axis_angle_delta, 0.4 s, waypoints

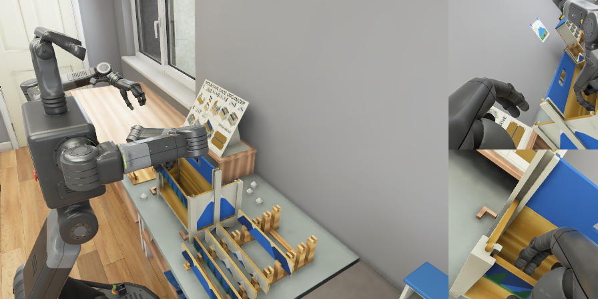R 348 107 975, -1 10 -100, 100 0 -1, 33, tips 15 23 125, 23 70 125, 6 70 125, -10 40 66, -22 39 60. L 335 355 1183, 25 -43 -87, -43 76 -50, 60, tips 15 -9 124, 24 -84 125, 6 -84 125, -10 -40 66, -21 -39 60. Base. Camera -61 -988 1719, 48 73 -49, 85 -53 4

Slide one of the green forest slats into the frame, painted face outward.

right position: -0.1 0.0 0.0; gripper: 2.0; thumb: 0.0 0.8 0.0; index: 0.0 -0.6 0.0; middle: 0.0 -0.7 0.0; ring: 0.0 0.0 0.0; little: 0.0 0.0 0.0
left position: 0.0 0.0 0.0; gripper: 5.9; thumb: 0.0 -0.1 0.0; index: 0.0 0.0 0.0; middle: 0.0 0.0 0.0; ring: 0.0 0.0 0.0; little: 0.0 0.1 -0.1
base: 0.0 0.0 0.0
